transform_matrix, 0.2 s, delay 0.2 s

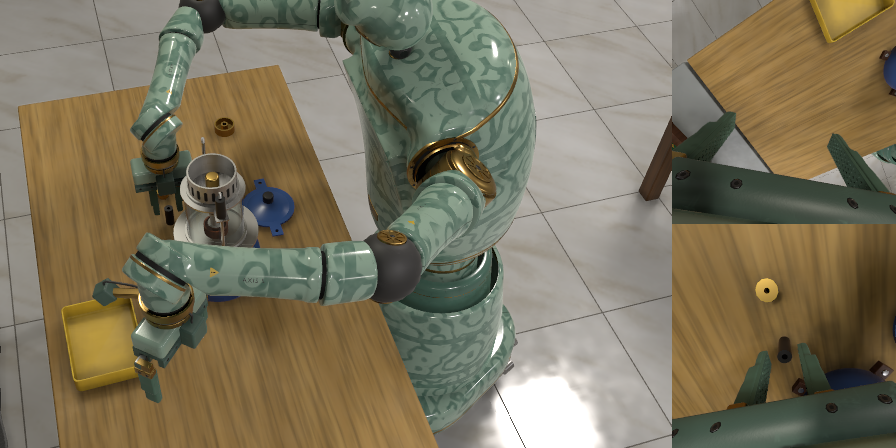R 558 -89 49, 0 0 -100, -100 1 0, 33. L 607 419 288, -1 -1 -100, -66 -75 2, 110. Base. Camera 636 1118 1361, -22 -62 -75, -96 28 5
right matrix: -0.013 -1.000 -0.004 0.558 -1.000 0.013 -0.002 -0.089 0.002 0.004 -1.000 0.049; gripper: 0.033
left matrix: 0.753 -0.658 -0.009 0.607 -0.658 -0.753 -0.013 0.419 0.002 0.016 -1.000 0.288; gripper: 0.110
base: 0.000 0.000 0.000

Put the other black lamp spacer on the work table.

right matrix: 0.064 -0.998 -0.010 0.561 -0.998 -0.064 -0.004 -0.078 0.003 0.011 -1.000 0.141
left matrix: 0.753 -0.658 -0.009 0.606 -0.658 -0.753 -0.013 0.419 0.002 0.016 -1.000 0.289
